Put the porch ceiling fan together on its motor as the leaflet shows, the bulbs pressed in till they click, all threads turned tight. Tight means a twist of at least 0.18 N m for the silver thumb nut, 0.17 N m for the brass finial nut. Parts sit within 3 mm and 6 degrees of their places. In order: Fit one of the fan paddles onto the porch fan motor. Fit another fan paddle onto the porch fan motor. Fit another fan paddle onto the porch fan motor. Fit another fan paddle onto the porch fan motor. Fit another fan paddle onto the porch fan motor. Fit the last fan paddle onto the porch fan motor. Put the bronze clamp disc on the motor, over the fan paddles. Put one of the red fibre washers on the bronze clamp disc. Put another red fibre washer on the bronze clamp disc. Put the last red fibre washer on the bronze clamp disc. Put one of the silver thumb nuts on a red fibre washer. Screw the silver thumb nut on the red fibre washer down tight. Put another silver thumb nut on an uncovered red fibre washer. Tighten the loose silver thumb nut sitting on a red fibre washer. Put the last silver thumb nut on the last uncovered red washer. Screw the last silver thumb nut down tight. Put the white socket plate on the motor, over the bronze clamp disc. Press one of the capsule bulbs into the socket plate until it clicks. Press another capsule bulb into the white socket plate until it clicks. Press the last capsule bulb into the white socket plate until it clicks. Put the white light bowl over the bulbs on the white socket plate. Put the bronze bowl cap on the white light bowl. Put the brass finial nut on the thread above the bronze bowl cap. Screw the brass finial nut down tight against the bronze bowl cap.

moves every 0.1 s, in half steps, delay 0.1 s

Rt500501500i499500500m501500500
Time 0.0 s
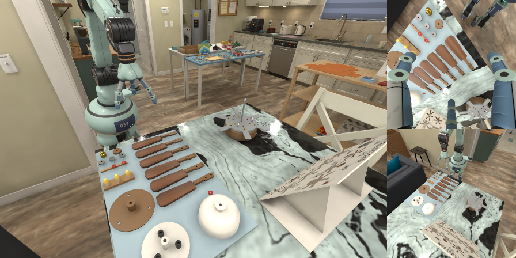C535 R439582414499600500564500577142t500418647i571541647m429541647e390494481

R498494490500514500500t500512500i490494500m510494500
R494484477500534500500
R488474462500554500500t500510499i491495499m509495499
R486466452500570500500t500507499i491495499m509495499
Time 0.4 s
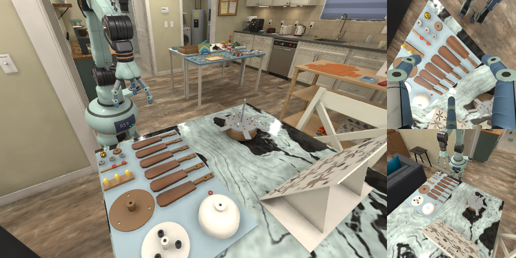C535 R438579411499600500576500565125t500429647i561535647m439535647e391494480

R484462446500580500500t500506500i490495500m510495500
R484462444500582500500t500505500i490494500m510494500
R485462442500582500500t500506500i489494500m511494500
R486462444500582500500t500507500i490494500m510494500
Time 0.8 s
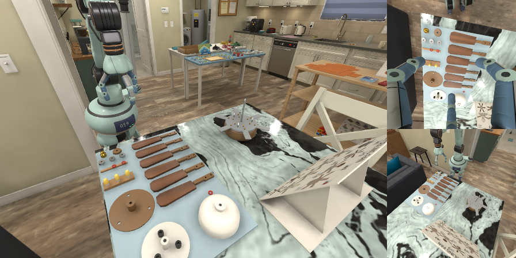C535 R434571399500600501600500510104t500436647i550529647m450529647e392496474

R484462444498582500500t500508500i490494500m510494500
R484462444498582500500t500508500i490494500m510494500
R485466450500574498500t500509500i490494500m510494500
R488474460500560498500t500509500i490494500m510494500
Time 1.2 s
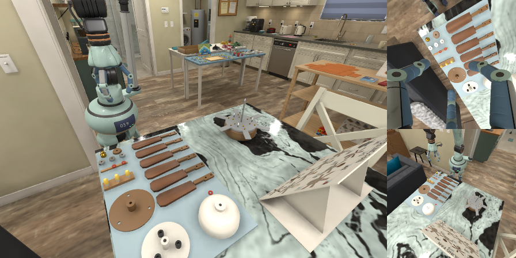C535 R431562387500600500586500450079t500446646i538522647m462522647e394500466

R494484475500538500500t500510500i490494500m510494500
R498492490t500512500i490494500m510494500
Rt500512500i491494500m510494500
R500500500500500500500t500512500i496497500m505497500
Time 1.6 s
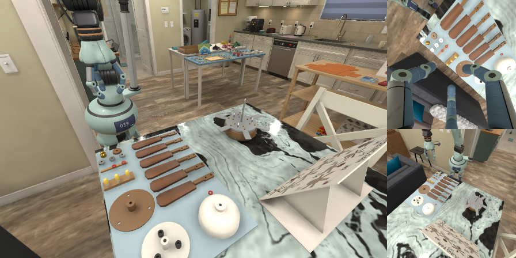C535 R430559382500600500572500431052t500459647i527515647m473515647e395502461

R500502500t500512500i496498500m504498500
Rt500501500i497499499m503498499
Rt500508497i485492494m514492494
Rt500503500i499499500m501499500
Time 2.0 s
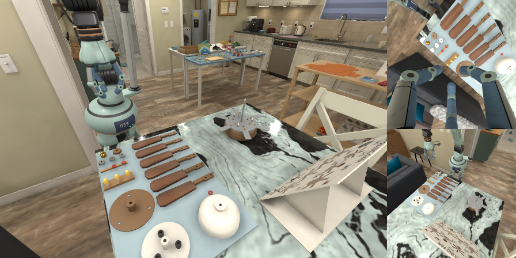C535 R430560382500600500572500431037t500469647i522513646m479512646e395502461

Rt500512497i490494496m510494496 B502503497
Rt500498502i506504503m493504503 B505509493
Rt500499501i505503502 B508514488
Rt500498502 B510519484
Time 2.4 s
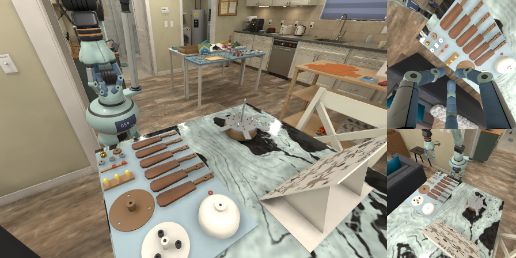C535 R430560382500600500571500430025t500476646i516509645m484509645e396502461

B512523480
Rt500501500 B515527476
B517530474
B518533472
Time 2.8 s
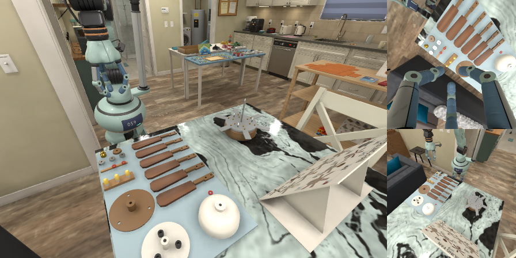C535 R434559383500600500567500425033t500475647i521512646m478512647e404502464

B519534471
B520535470
B520535469
B520535470
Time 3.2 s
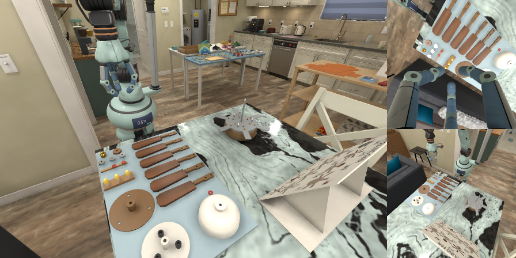C535 R440559385500600500560500420033t500475647i521512646m478512647e417502468

B519533471
B517531473
B515528475
B514525479
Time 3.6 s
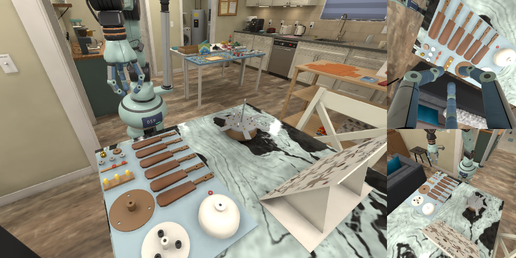C535 R446560385500600500552500415033t500475647i521512646m478512647e430502470

B511521482
B509516486
B506511491
B503505495
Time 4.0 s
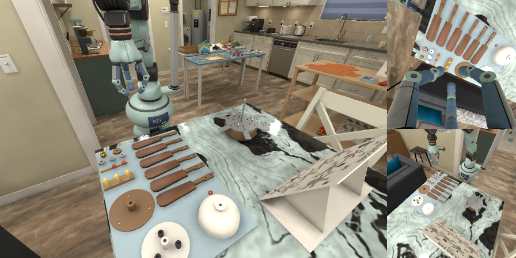C535 R449559385500600500548500412033t500475647i521512646m478512647e439502471

B501503498
B500506500
B500512500
B500519499
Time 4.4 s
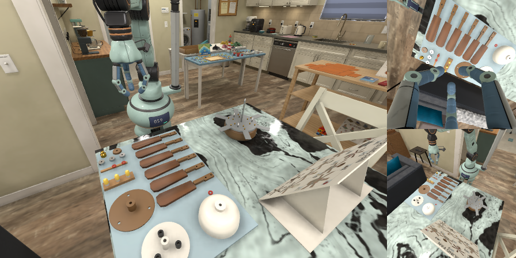C535 R450560386500600501548500412033t500475647i521512646m478512647e441502471

B501525499
B501529499
B501532499
B501533499
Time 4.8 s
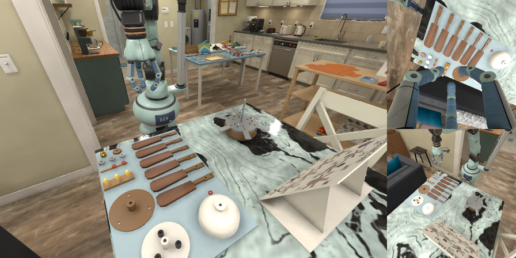C535 R460560392500600500547500412033t500475647i521512646m478512647e449502477

B502533499
B502533498
B501531498
B500527499
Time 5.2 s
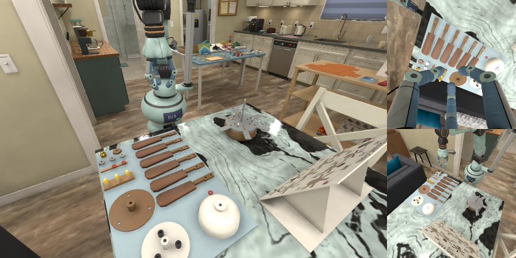C535 R472560399500600500547500412033t500475647i521512646m478512647e462502484

B500523500
B501518500
B501512499
hold
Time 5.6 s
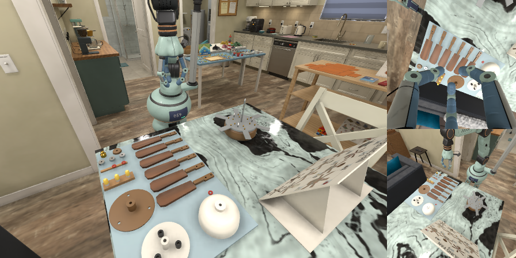C535 R480559404500600500547500412033t500475647i521512646m478512647e471502489

hold
hold
hold
hold
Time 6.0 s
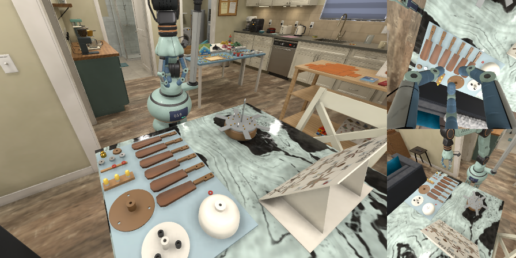C535 R480560404500600500547500412033t500475647i521512646m478512647e472502490

hold
hold
R500528500
R500560500
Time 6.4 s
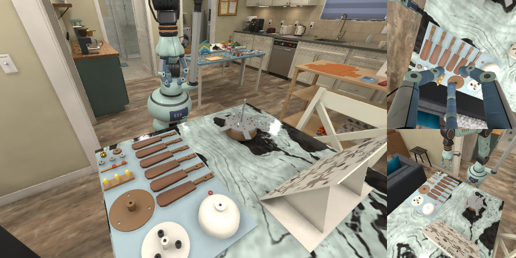C535 R480560404500600500547500412033t500475647i521512646m478512647e472502490

R500586500
R500604500
R498610500
R498610500
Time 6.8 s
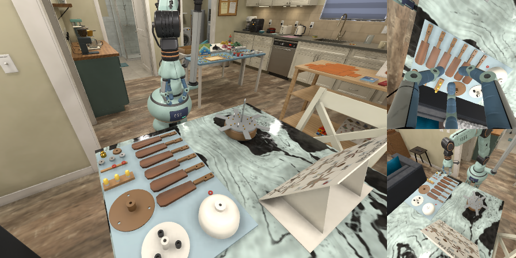C535 R480580404500600501547501412033t500475647i521512646m478512647e472503489

R500610500498502500500
R500608500
R500608500
R500608502
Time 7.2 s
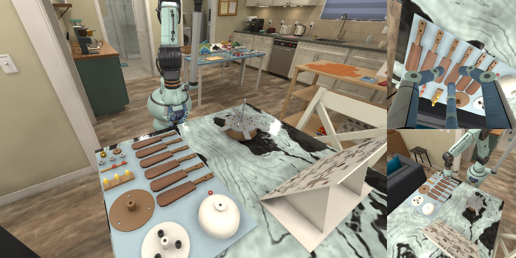C535 R480605404500600500546500411033t500475647i521512646m478512647e473506484

R500600502
R500592500
R500572500
R498550500
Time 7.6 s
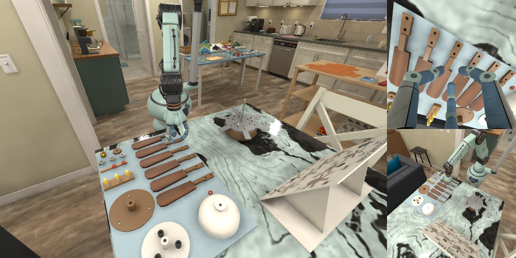C535 R480626404500600500546500411033t500475647i521512646m478512647e474512475

R498526500
hold
R500500500
hold
R502502500
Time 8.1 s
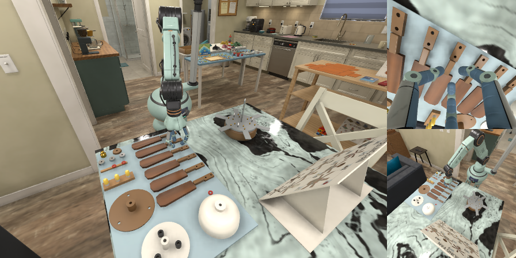C535 R480631405500600500546500411033t500475647i521512646m478512647e475515472

R503520497
R503538497
R503542497
R501538498
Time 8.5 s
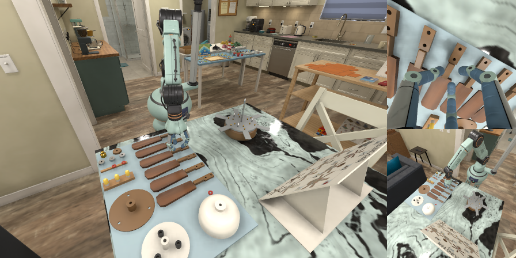C535 R481637404500600500546500411033t500475647i521512646m478512647e475517470

R500532500
R500524500
R500512500
hold
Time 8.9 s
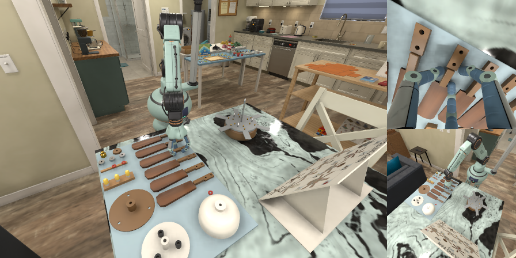C535 R481643404500600500546500411032t500475646i521512646m480512646e476521467

hold
Rt500504500i496498500m503498500
hold
Rt500505500i496498500m503498500
Rt500505500i496497500m504498500
Rt500499500i500499500m504498500
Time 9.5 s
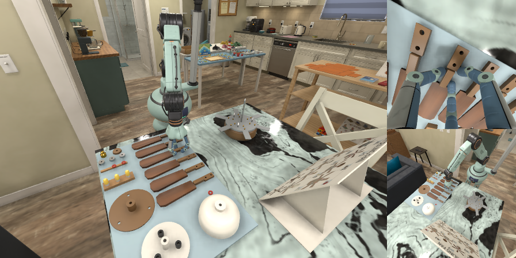C535 R481642404500600500546500411026t500479647i518511647m482510646e476521467

Rt500499500m504498500
Rm504497500
Rm504497500
Rm504497500
Rm505497500
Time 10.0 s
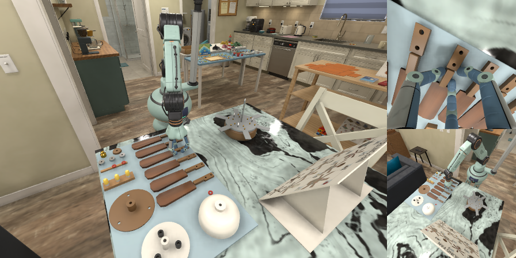C535 R481642404500600500546500411023t500478647i518510647m487508647e476521467

Rm505496500
Rm505496500
Rm506496499
Rm507495499
Rt500503499i498499499m504497498
Rt500514494i485492492m516490489
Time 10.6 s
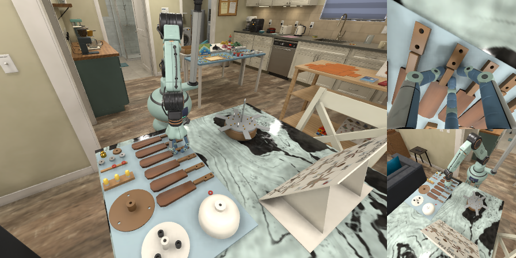C535 R481642404500600499546500411020t500476647i518510647m492506648e476521467

Rt500525487i472484481m528483476
Rt500531481i468481473m533479466
Ri474485478m528479470
Rt500529483m527479471
